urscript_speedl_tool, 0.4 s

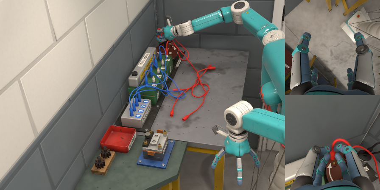R 16 889 1954, -72 40 58, 64 70 32, 14, tips 0 -11 122, 12 0 122, 0 16 124, -15 0 123. L 235 897 889, 0 100 1, 4 -1 100, 126, tips 0 73 123, 73 0 123, 0 -73 123, -73 0 123. Base. Camera 1881, -5 55 83, 100 9 0

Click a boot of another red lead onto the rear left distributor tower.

speedl(in_tool([-0.032, 0.043, 0.031, 0.04, 0.03, -0.15]), a=5) # right
rq_move(255) # right
set_thumb([0.000, 0.000, 0.000]) # right
set_index([0.000, 0.000, 0.000]) # right
set_middle([0.000, 0.000, 0.000]) # right
set_ring([0.000, 0.000, 0.000]) # right
speedl(in_tool([0.000, 0.000, 0.000, 0.00, 0.00, 0.00]), a=5) # left
rq_move(0) # left
set_thumb([0.000, 0.000, 0.000]) # left
set_index([0.000, 0.000, 0.000]) # left
set_middle([0.000, 0.000, 0.000]) # left
set_ring([0.000, 0.000, 0.000]) # left
set_base([0.000, 0.000, 0.000])
